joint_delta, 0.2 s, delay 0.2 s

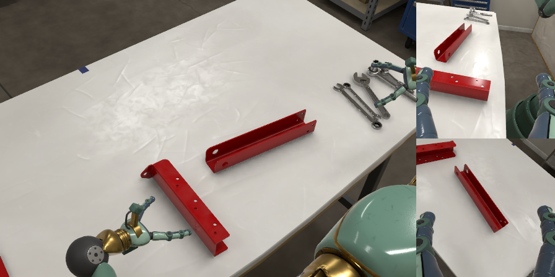R joints 0 54 57 117 103 -92 45, 316 -352 284, 70 52 -48, 70 -63 33, 83, tips 0 -49 96, 0 49 97. L joints 23 47 10 107 -55 91 -141, 346 199 235, 4 -97 -25, -100 -5 3, 83, tips 0 50 96, 0 -49 97. Torso joints 344. Camera -101 535 1043, 50 -47 -73, -64 -76 5

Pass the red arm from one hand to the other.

R501504468489498510485500 L500501500501500500501500
